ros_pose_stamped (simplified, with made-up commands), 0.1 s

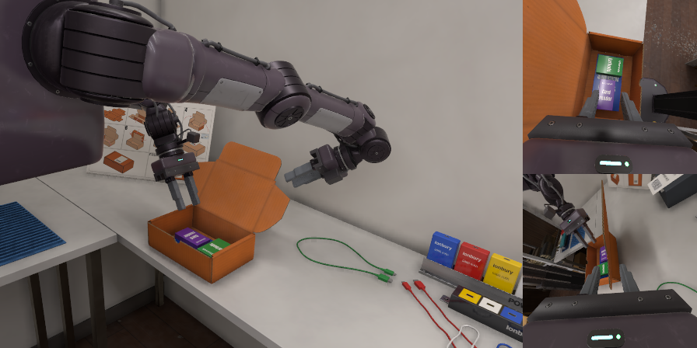R 601 -159 1001, -38 74 -55, 83 1 -56, 36. L 436 38 919, -3 -54 -84, -100 -4 6, 40. Base. Camera -207 -679 1387, 74 57 -37, 63 -77 8
right_pose: {position: {x: 0.6010, y: -0.1586, z: 1.0012}, orientation: {x: -0.699, y: -0.536, z: -0.084, w: 0.466}}
right_gripper: {position: 0.0355}
left_pose: {position: {x: 0.4363, y: 0.0380, z: 0.9190}, orientation: {x: 0.700, y: -0.657, z: 0.181, w: 0.215}}
left_gripper: {position: 0.0398}
base: {forward: 0.0000, left: 0.0000, turn_left: 0.000}

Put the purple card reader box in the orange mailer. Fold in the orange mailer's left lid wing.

right_pose: {position: {x: 0.6013, y: -0.1583, z: 1.0009}, orientation: {x: -0.699, y: -0.536, z: -0.084, w: 0.465}}
left_pose: {position: {x: 0.4546, y: 0.0753, z: 0.9351}, orientation: {x: 0.717, y: -0.623, z: 0.172, w: 0.262}}
left_gripper: {position: 0.0378}
